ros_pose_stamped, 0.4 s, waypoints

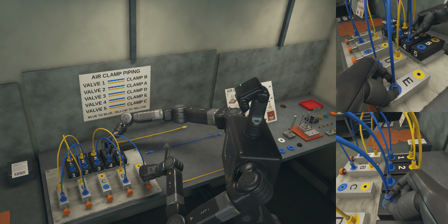R 643 -217 91, -14 65 -75, 97 22 1, 0, tips 18 38 123, 16 60 125, 6 45 62, -11 43 56, -22 42 51. L 440 -124 68, 19 -51 -84, -97 -22 -9, 0, tips 15 -38 124, 17 -60 126, 7 -45 63, -11 -43 55, -22 -42 51. Base. Camera 329 975 1110, 1 -86 -52, -100 -4 5
right_pose: {position: {x: 0.6430, y: -0.2168, z: 0.0908}, orientation: {x: -0.582, y: -0.732, z: -0.222, w: 0.275}}
right_gripper: {position: 0.0000}
right_thumb: {thumb_x: 0.0182, thumb_y: 0.0382, thumb_z: 0.1226}
right_index: {index_x: 0.0163, index_y: 0.0598, index_z: 0.1248}
right_middle: {middle_x: 0.0060, middle_y: 0.0449, middle_z: 0.0622}
right_ring: {ring_x: -0.0105, ring_y: 0.0431, ring_z: 0.0558}
right_little: {little_x: -0.0220, little_y: 0.0416, little_z: 0.0507}
left_pose: {position: {x: 0.4402, y: -0.1239, z: 0.0681}, orientation: {x: 0.742, y: -0.607, z: 0.246, w: 0.143}}
left_gripper: {position: 0.0000}
left_thumb: {thumb_x: 0.0149, thumb_y: -0.0385, thumb_z: 0.1235}
left_index: {index_x: 0.0167, index_y: -0.0599, index_z: 0.1265}
left_middle: {middle_x: 0.0067, middle_y: -0.0453, middle_z: 0.0628}
left_ring: {ring_x: -0.0107, ring_y: -0.0432, ring_z: 0.0553}
left_little: {little_x: -0.0221, little_y: -0.0417, little_z: 0.0507}
base: {forward: 0.0000, left: 0.0000, turn_left: 0.000}

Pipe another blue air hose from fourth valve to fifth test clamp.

right_pose: {position: {x: 0.6408, y: -0.2175, z: 0.0720}, orientation: {x: -0.584, y: -0.733, z: -0.211, w: 0.278}}
right_thumb: {thumb_x: 0.0183, thumb_y: 0.0662, thumb_z: 0.1089}
right_index: {index_x: 0.0216, index_y: 0.0298, index_z: 0.1098}
right_middle: {middle_x: 0.0069, middle_y: 0.0448, middle_z: 0.0626}
right_ring: {ring_x: -0.0108, ring_y: 0.0434, ring_z: 0.0556}
right_little: {little_x: -0.0213, little_y: 0.0408, little_z: 0.0512}
left_pose: {position: {x: 0.4392, y: -0.1231, z: 0.0561}, orientation: {x: 0.746, y: -0.606, z: 0.236, w: 0.142}}
left_thumb: {thumb_x: 0.0186, thumb_y: -0.0698, thumb_z: 0.1077}
left_index: {index_x: 0.0226, index_y: -0.0232, index_z: 0.1073}
left_middle: {middle_x: 0.0066, middle_y: -0.0453, middle_z: 0.0629}
left_ring: {ring_x: -0.0100, ring_y: -0.0428, ring_z: 0.0558}
left_little: {little_x: -0.0216, little_y: -0.0417, little_z: 0.0499}
base: {forward: -0.0001, left: 0.0000, turn_left: 0.000}
